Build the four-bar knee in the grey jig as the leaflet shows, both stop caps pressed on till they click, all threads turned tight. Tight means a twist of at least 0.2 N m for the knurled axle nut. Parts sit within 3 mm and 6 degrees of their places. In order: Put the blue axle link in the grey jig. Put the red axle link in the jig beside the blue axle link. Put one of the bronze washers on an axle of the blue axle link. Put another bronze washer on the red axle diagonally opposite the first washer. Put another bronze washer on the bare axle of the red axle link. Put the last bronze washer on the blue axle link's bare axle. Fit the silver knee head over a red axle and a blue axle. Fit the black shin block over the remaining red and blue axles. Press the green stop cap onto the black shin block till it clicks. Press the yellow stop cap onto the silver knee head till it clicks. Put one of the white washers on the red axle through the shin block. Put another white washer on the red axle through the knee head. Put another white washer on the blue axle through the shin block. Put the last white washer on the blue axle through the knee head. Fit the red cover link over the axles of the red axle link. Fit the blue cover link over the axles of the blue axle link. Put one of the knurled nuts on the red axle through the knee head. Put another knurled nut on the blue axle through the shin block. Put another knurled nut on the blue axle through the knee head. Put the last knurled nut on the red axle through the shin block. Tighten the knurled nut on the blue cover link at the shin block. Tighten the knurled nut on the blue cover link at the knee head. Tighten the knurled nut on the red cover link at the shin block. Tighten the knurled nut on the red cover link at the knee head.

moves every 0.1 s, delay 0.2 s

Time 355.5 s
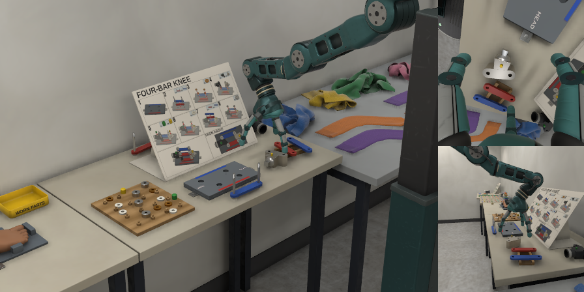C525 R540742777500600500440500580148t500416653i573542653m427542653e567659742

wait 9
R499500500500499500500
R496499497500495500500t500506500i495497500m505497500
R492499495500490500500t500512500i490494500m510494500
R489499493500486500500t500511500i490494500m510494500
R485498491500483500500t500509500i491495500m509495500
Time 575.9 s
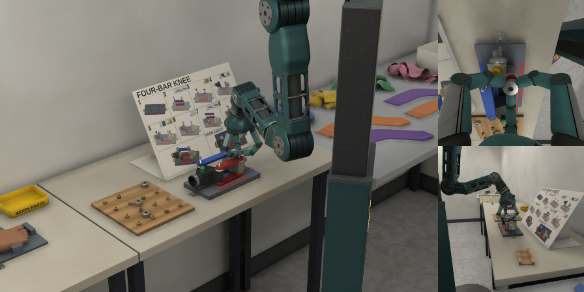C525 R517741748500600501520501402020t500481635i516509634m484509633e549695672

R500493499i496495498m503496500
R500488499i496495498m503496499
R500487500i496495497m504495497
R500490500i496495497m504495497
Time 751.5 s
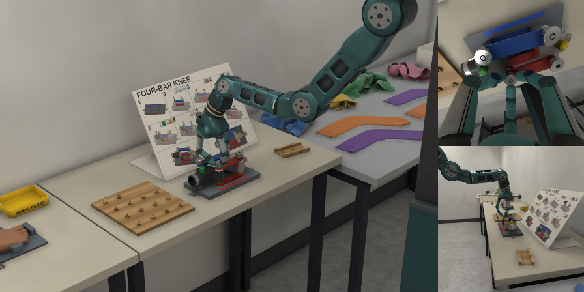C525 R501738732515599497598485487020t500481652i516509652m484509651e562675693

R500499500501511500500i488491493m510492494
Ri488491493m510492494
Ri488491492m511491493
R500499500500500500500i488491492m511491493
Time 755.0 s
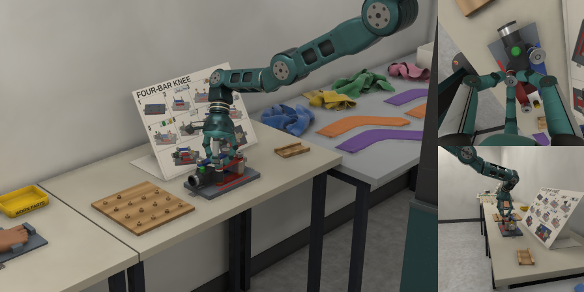C525 R501738732500600500520500598021t500481652i516509652m483510653e550655709

R500499500500509500500t500506497m510494495
R500500500500516500500i491495496
R500500500500524500500i492495496m510495495
R500499500500530500500
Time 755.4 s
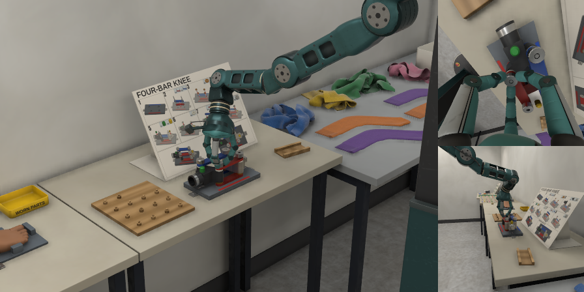C525 R501738732500600500526500597020t500482652i516509652m484509652e552658708

R500499500500533500500
R500500500500533500500
R500500500500533501500t500507497i491495495m511494494
R501499500501533500500
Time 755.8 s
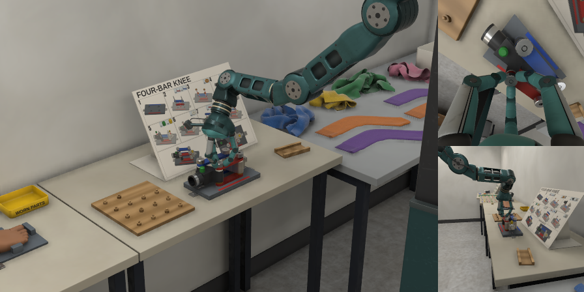C525 R501738732501600500562500579020t500482652i516509652m484509652e559668703

R500499500501533500500t500508497i490494495m512493494
R500500500500533500500t500510496i487493493m513493493
R500499500500534500500t500511495i486492492m515491492
R500499500500534500500i485492492
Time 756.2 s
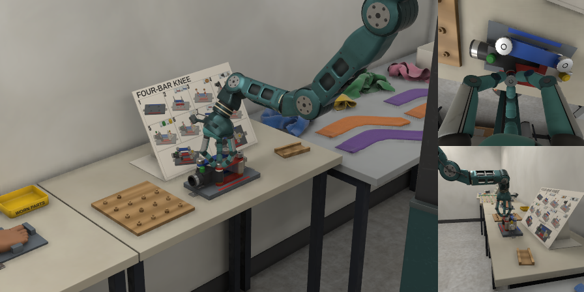C525 R501738732500600500591500541020t500482652i516509652m484509652e566676696

R500500499500533500500
R500500499501533500500i486492493
R500499499501528500500
R500499500500522500500
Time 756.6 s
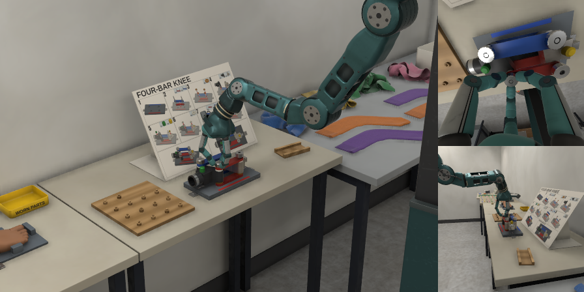C525 R501738732500600500600500493020t500482652i516509651m484509652e570680690

R500499500500513500500
Rt500510495m514492492
hold
hold
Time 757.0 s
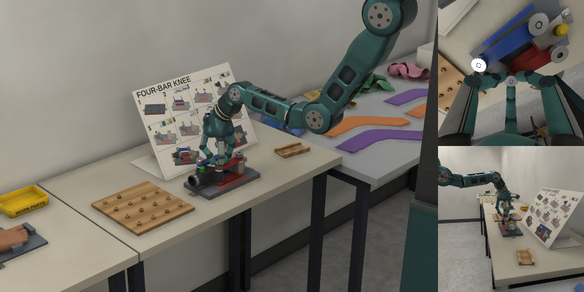C525 R501738732500600500593500463020t500482652i516509652m484509652e570681687

R500499500500500500500t500505498i493496497m507496497
Rt500501500i500500501m501500500
R500500500500499500500t500499500i501500500m499500500
Rt500498500i501501500m499501500
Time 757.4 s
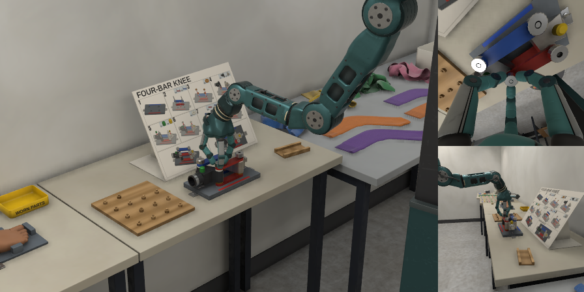C525 R501738732500600500593500463021t500481652i516509652m483510652e570682687

R501500499499499500500i501501499m499501499
R501500499499498500500t500497499i502501499m498501499
R500500500500492500500t500497500i503502500m497502500
R500499500500484500500i502501500
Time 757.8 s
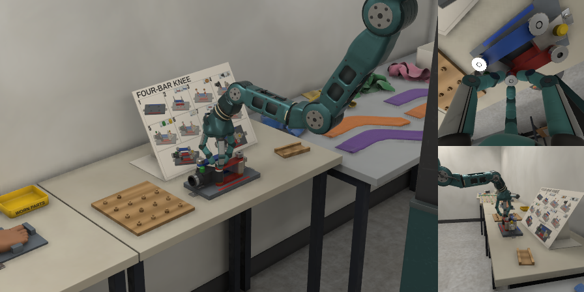C525 R501738732500600500594500465025t500479652i518511652m482511652e570681687

R500499500500474500500t500498500i502501500
R500499500500465500500t500498500
R500500501500458500500
R500500501500453500500
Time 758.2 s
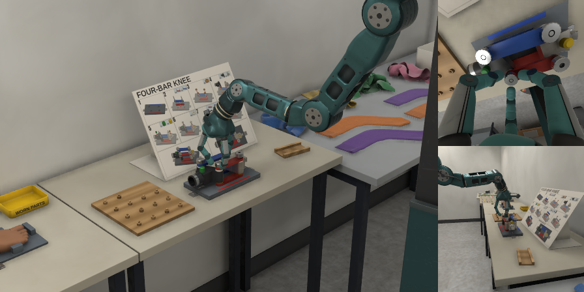C525 R501738732500600500600500493031t500476652i521512652m479512652e570681689

R500500501500451500500
R500500500500452500500
R499499500499455500500
R499499501499460500500
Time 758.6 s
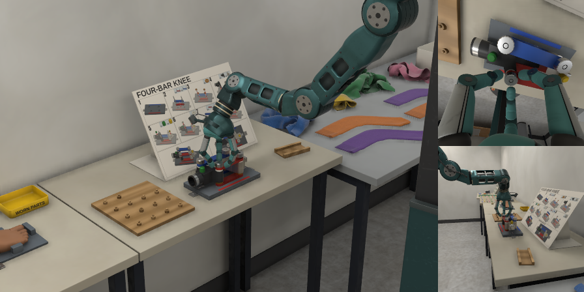C525 R501738732500600501582499558032t500475652i521512652m479512652e565675697

R500500501500467500500
R500501500500475500500
R500501499500486500500
hold
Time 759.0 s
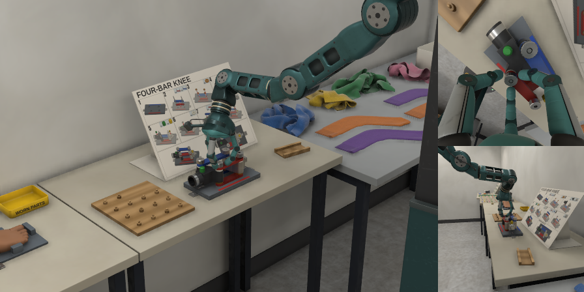C525 R501738732500600500540500592033t500475652i521512652m479512652e556664705

hold
hold
hold
hold
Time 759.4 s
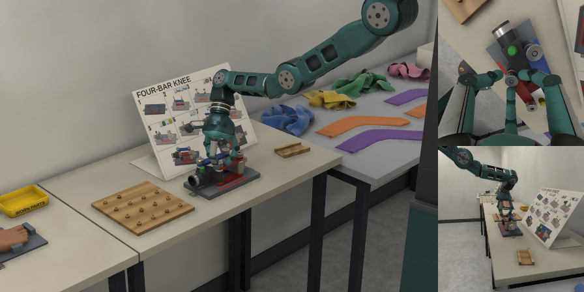C525 R501738732500600500533500595033t500475652i521512652m479512652e554661707

R499500502
hold
hold
hold
R501500501t500504500i497498500m504498500
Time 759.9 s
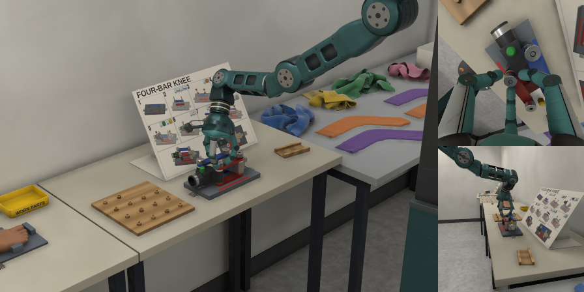C525 R500738732500600500533500594033t500475652i521512652m479512652e553660707

R500500502500501500500
Rt500504501m504498500
R500500501500502500500t500499501i497498501m503498500
Rt500504498i494497498m507496497
R500501500500501500500t500513494i485491492m516491491
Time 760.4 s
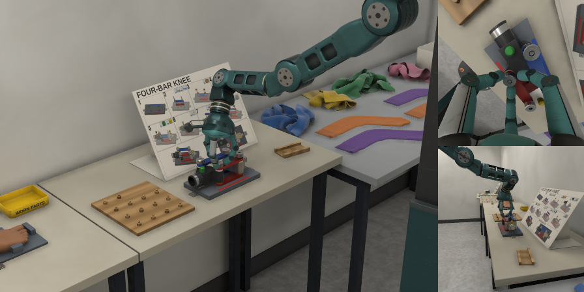C525 R500738733500600500534500594026t500478652i519511652m482510652e553659708

R500500500500501500500t500512495i488493493m513492493
R499500500500502500500i491495495
R500499500500507500500t500512494i489493493m514492492
R500499500500512500500t500514493i487492492m516490490
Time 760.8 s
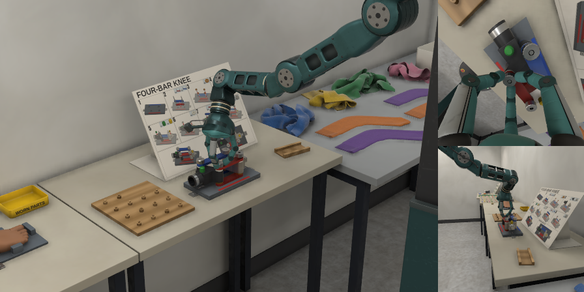C525 R501738733500600500536500593020t500479652i515508651m485509652e553660707

R500499500500515500500t500516492i485491490m518489488
R499499500500515500500t500519490i482489488m521487486
R499499500500510501500t500521489i479487486m525485483
Rt500522488i479487486m525485482
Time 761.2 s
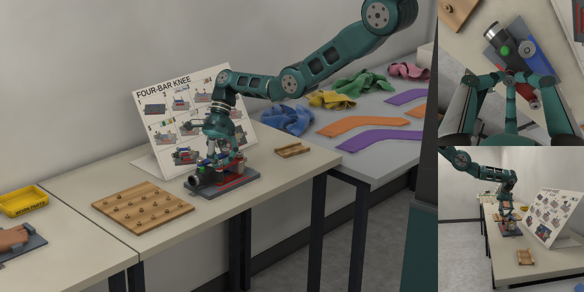C525 R501738733501600500549500587020t500479652i514508650m485509651e556664705

Rt500523488i480488486m525484482
R499499499m525484482
Rt500526485i477486483m529482478
Rt500528483i475484480m531481475
R499499499500502500500i474484480m531480475
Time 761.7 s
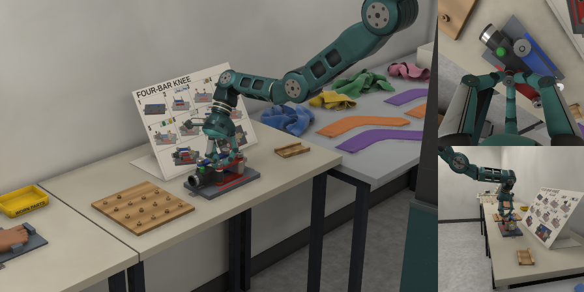C525 R501738733500600500556500583018t500479652i513507649m485509651e558666704

R499499499500507500500i474484480m532480474
R499499499501513500500t500528483i475484480m532480474
R499499499501516500500i475484480m532480474
R499499499500515500500i475484480m531480474
R499499499500510500500i475484480m531479474
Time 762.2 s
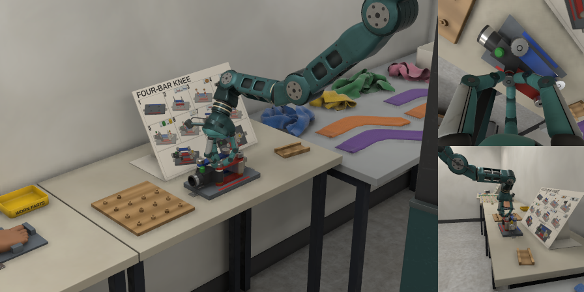C525 R501739733500600500563500578018t500480651i512507649m485509651e560668703

Ri475484480m531479474
Ri475484480m531479474
Ri475484480m531479474
R499499499500502501500i475484481m531479474
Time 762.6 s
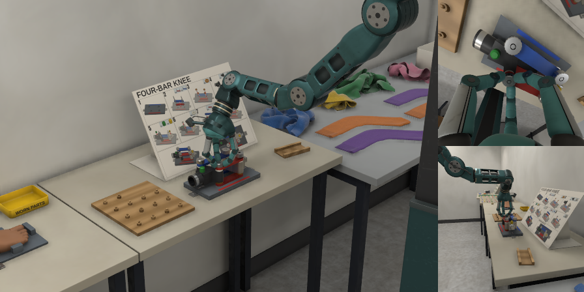C525 R501739733500600500573500569018t500480651i512507649m485509651e562671701

R499499499500507500500i475484481m531479474
R498499499500513500500i475484481m531478474
R498499500501516500500i475483480m531478474
R499499500501516500500i474483480m531478474
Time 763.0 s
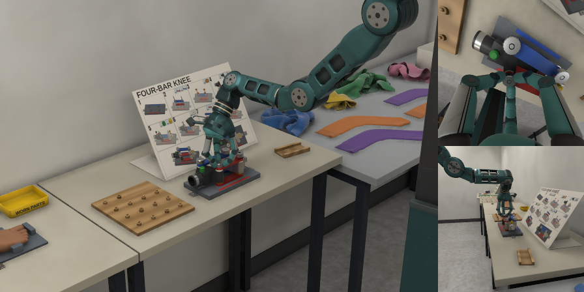C525 R501738733500600500576500564018t500480651i513507650m485509651e562671701

R499499500500511501500i474483479m531478473
Ri473483479m531478473
Ri473482479m531478473
Ri473483479m531478473
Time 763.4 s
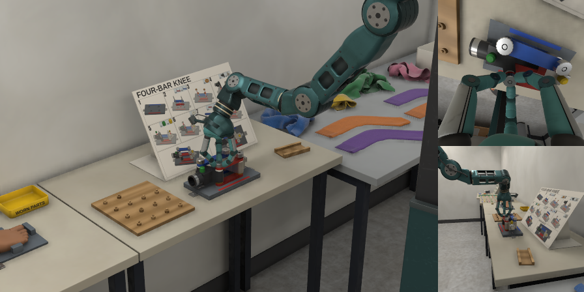C525 R501738733500600500586500551018t500481651i514508650m485509651e565674698

R499499501501502500500i473483479m531478473
R499499501500508500500i473483479m531478473
R499499501500514500500i473483479m531478473
R499499501500516500500i473483479m531478473
R499499501501516500500i473483479m531478473
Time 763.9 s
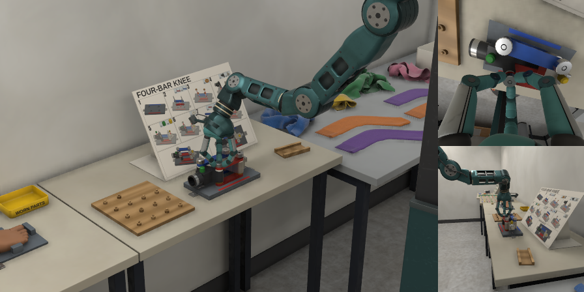C525 R501738733500600500587500550018t500481651i513508650m485509651e565675697

R499499501501511500500i473483479m531478473
Ri474483479m531478473
Ri474483479m531477473
Ri474483480m532477473
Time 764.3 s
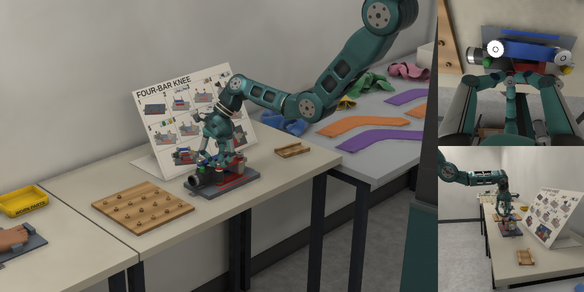C525 R501738733500600500595500531018t500481651i513508650m484509651e567677695

R499499500500503501500i474483480m532477473
R499499500500508501500i474483480m532477473
R499499500500513500500i474483480m532477473
R499499499500516500500i476484481m533476472
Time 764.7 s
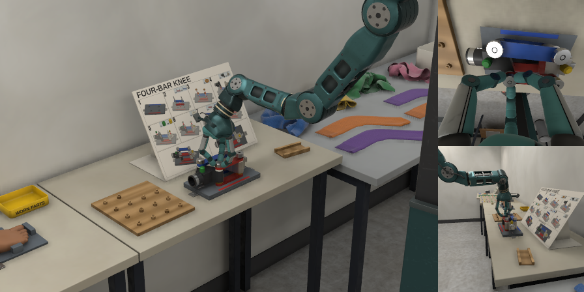C525 R501738733500600500596500528018t500481651i513507650m484509651e567677695

R499499499500516500500i476485482m533476472
R498499499500511500500i477485482m533476472
Ri477485482m532476472
R497500499501502501500i477485482m532476472
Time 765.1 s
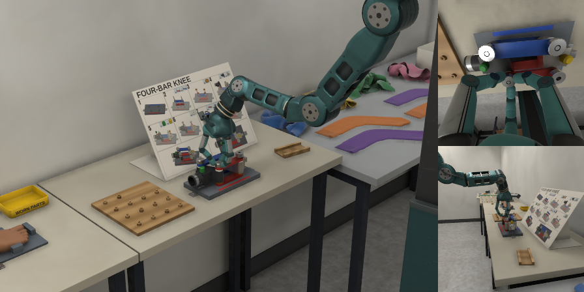C525 R501738733500600499600500509018t500480651i511507649m484509651e569679692

Ri477485483m532476472
Ri478486483m532476472
Rt499521489i483489488m526482481
Rt500508497i494496497m509493495
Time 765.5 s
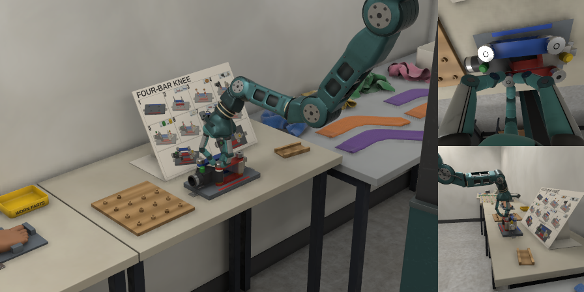C525 R501738733500600500600500508018t500480651i511507649m484509651e569679692

R497500499500501500500t500499500i501500500m500500501
R497500499500500500500t500499500m499500500
Rt500498500i501501500m499500500
Rm500500499
Rt500499500
R500500500500501500500t500502500i499499499
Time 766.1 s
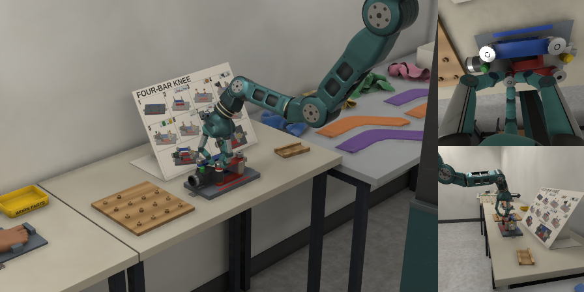C525 R501738733500600500600500508024t500478651i514508650m481511653e569679692

R500498500i498499498m502499498
R500493500500501499500m503498498
R500489500500499499500
R501487501500494501500
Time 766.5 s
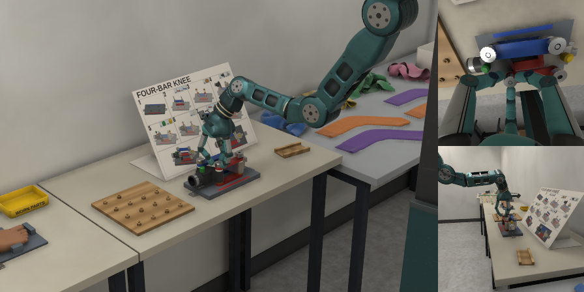C525 R500738733499600500600501507024t500479651i515509650m480512652e569679692

R504490502501486502500t500498501i505503502m498501501
R505493503503476503500t500497501i506504503m496502502
R504496503506468506500t500497501i507504503
R505498503512462510500t500497501
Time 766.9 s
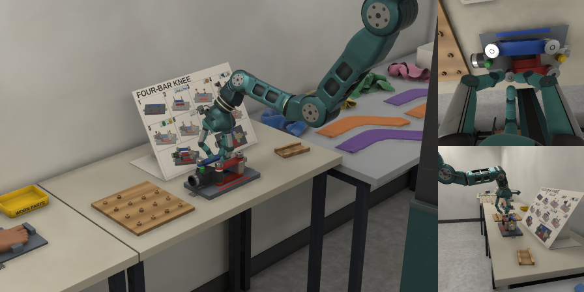C525 R501733733499600501599501517022t500479651i514508649m482510651e569679693

R505498502517460512500t500498500
R506498502520458511500t500499500
R505498503521457508500
R505499504523458505500
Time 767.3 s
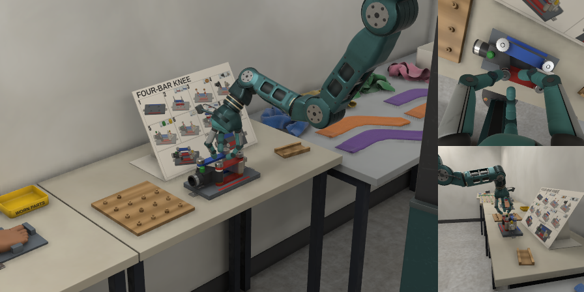C525 R503732735483598513576505564032t500475653i521512652m479512653e573681692

R505499504525459502500
R504499504527459499500
R504499504528460496500
R505499503528461493500
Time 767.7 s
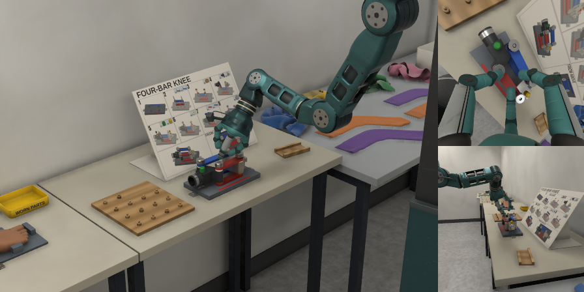C525 R505731737462588528525481595032t500475652i521512652m479512653e577683690

R504498504528461490500
R504498504527462486500
R504498504526462484500
R504499505525463482500
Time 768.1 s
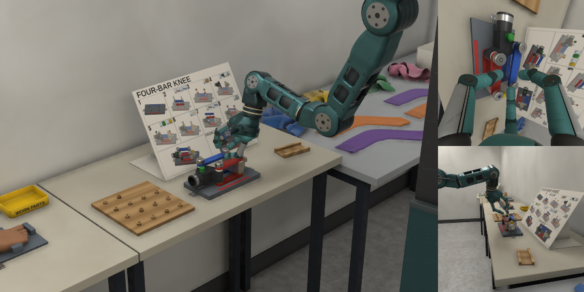C525 R506730739450579536469445577032t500475652i521512652m479512653e577684687

R504499505524463480500
R504498504520462477500
R504498504517461475500
R503498506515461475500
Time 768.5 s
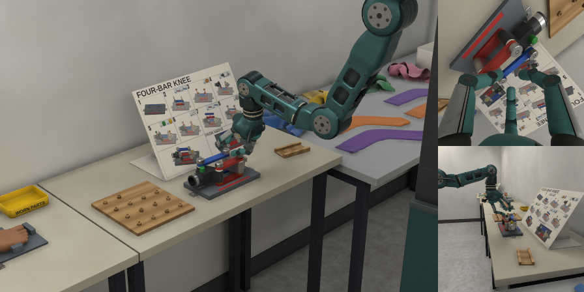C525 R508729741450578537424440524032t500475652i521512652m479512653e575684684

R503499506513460476500
R504498505509459476500
R504499505506458476500
R504499505502458476500
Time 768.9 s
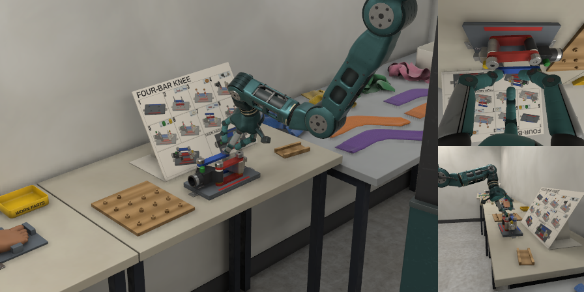C525 R510729743460587529411472464032t500475652i521512652m479512653e572683684

R503500506499457477500
R503500506497456480500
R503501505495455483500
R504501505492455485500
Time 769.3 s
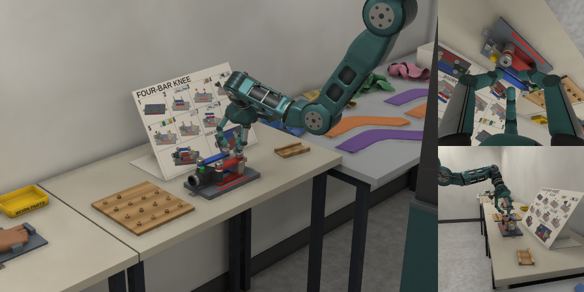C525 R512729744480597513446500416032t500475652i521512652m479512653e569681686

R504501505491455487500
R504502505492458492500
R504504504493462496500
R504507505496471499500
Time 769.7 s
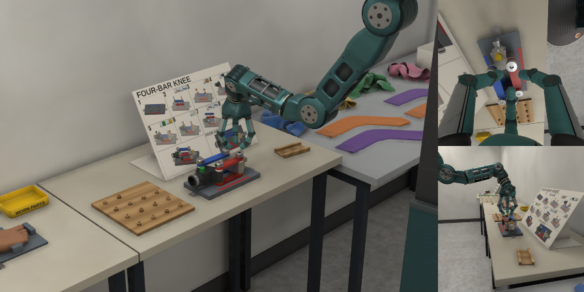C525 R514729746499600496509496400032t500475652i521512652m479512653e567679691

R505511505498481500500
R505516503499490500500
R502518501
R500513500
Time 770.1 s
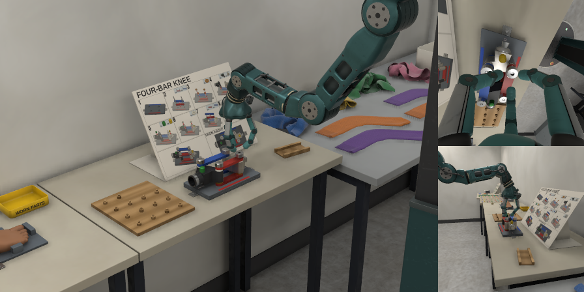C525 R515732748507599490550488414032t500475652i521512652m479512653e569678694

hold
hold
hold
hold
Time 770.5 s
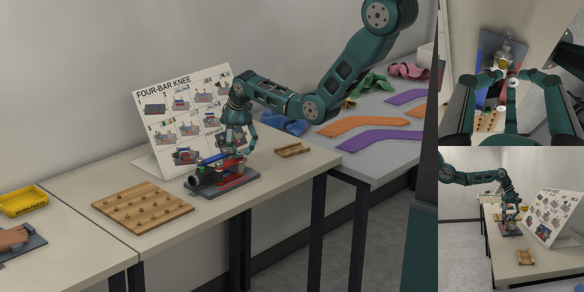C525 R516738749507599490552488416032t500475652i521512652m479512653e569678694

hold
hold
R501500499
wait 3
R500499499t500505500i496498500m505497500
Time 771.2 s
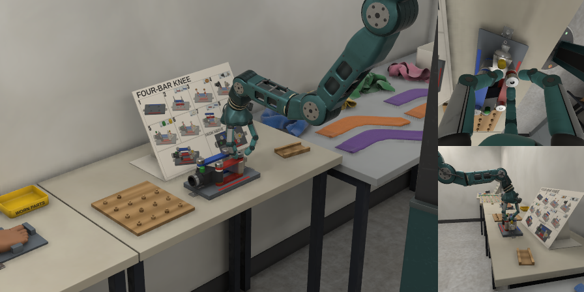C525 R516738748507599490552488415032t500475652i521512652m479512653e570679694

R501499497500501501500
Rt500505500
R501500499500501500500t500502499i497499499m503498498
Rt500506498i493496497m508495496
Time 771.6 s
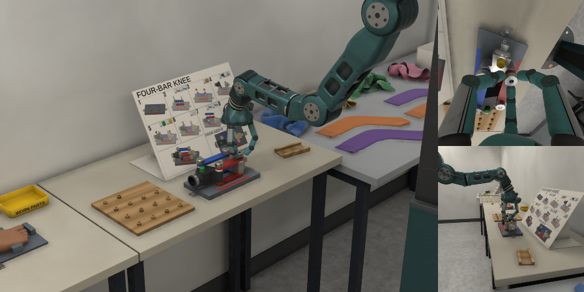C525 R516737747506599490551488415025t500479652i518511652m482510653e570679694

R500500500500503500500t500510495i487493493m513492492
R500500500500509500500t500512495i486492493m515491492
R501500500500516500500t500509496i489494494m512493494
R501499500500525500500t500507497i491495496m509494496
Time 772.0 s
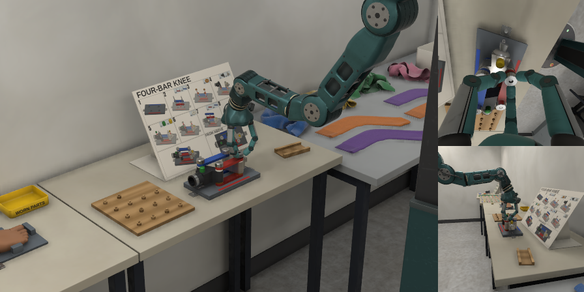C525 R516737747506599490548488413021t500481652i516509651m484509652e570679693

R501500500499532500500
R501500500499538500500m510494495
R501499499500541499500
R501500499500542499500
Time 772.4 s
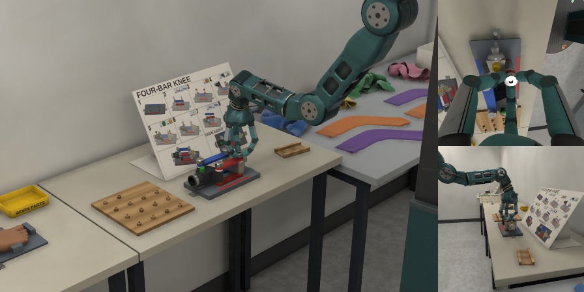C525 R516737748501599487511487401021t500481652i516509651m484509652e568678694

R501500499500542500500
R501499499500542500500
R501500499500543499500
R501500499500543499500
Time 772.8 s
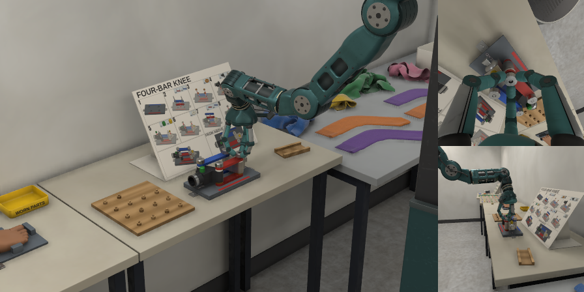C525 R517737747493599489452488413021t500481652i516509651m484509652e563675696

R501499499500542500500
R501499499499542500500
R501500499499542500500
R500500498500543500500t500508496i491494495m511493494
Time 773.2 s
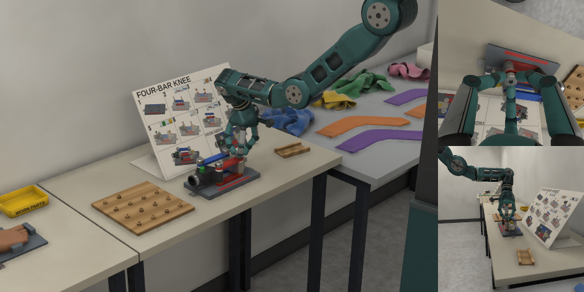C525 R517737747489599495410488458021t500481652i516509651m484509652e558669700

R500499498500543500500m511493494
R500499498499542500500m511493494
R500499499499542500500t500509496i489493494m513492493
R500499499500542500500t500511495i487492493m515491492
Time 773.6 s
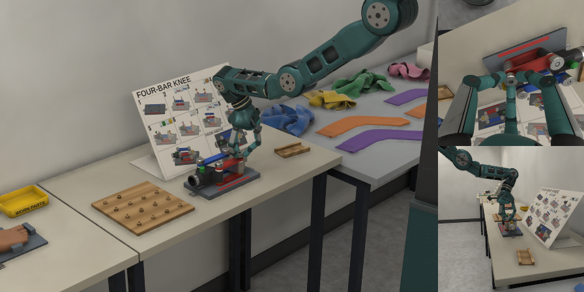C525 R517737747488599503403488519020t500481651i516509651m484509652e554662706

R500499498500542500500t500509496i489494494m512492493
R500499499500543501500t500507497i491495495m510493494
R499499499500543501500t500508496i489494494m512492493
R499499499500542500500t500510495i487493493m514491492
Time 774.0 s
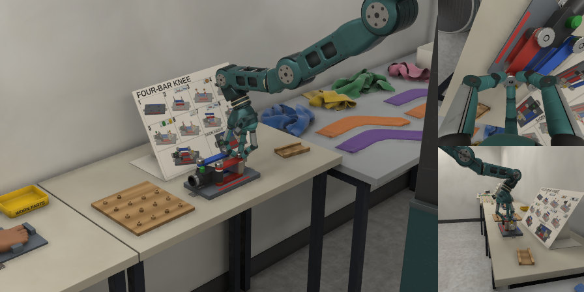C525 R517738747492599509432488572020t500482651i516509651m484509652e554658710

R499499499500542500500i486492493m514491492
R499499499500543501500m514491492
R499499500500543501500m514491492
R499499500501543501500
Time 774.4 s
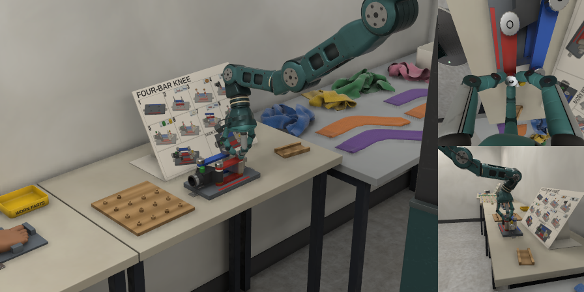C525 R517738747499599512487488598020t500482651i516509651m484509652e558661711

R499499500501543501500
R499499500501543501500
R499499500501543500500
R499499500501543500500
